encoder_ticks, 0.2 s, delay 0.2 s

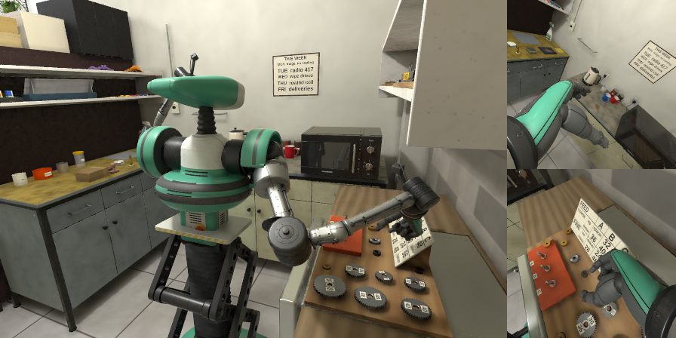R joints -52 20 93 106 97 -94 12, 81 -576 987, 26 61 -75, 66 -68 -32, 26, tips 15 18 124, 15 76 125, 6 43 74, -10 40 66, -21 39 59. L joints 93 50 -28 121 53 -107 120, 469 211 1399, 73 -55 -41, -59 -81 4, 96, tips 15 12 123, 21 -106 124, 4 -106 125, -13 -107 122, -28 -104 102. Torso joints 273. Base. Camera -761 -505 1409, 88 38 -28, 38 -92 -3
1458,2280,3105,3258,3154,982,2190,26,15,18,124,15,76,125,6,43,74,-10,40,66,-21,39,59,3102,2616,1734,3429,2646,831,3409,96,15,12,123,21,-106,124,4,-106,125,-13,-107,122,-28,-104,102,273,0,0,2048

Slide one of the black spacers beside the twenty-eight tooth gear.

1469,2299,3120,3118,3037,988,2181,26,15,18,124,15,76,125,6,43,74,-10,40,66,-21,39,60,3096,2618,1735,3431,2645,833,3410,96,15,12,123,21,-106,124,4,-106,125,-13,-107,122,-28,-104,102,274,0,0,2048
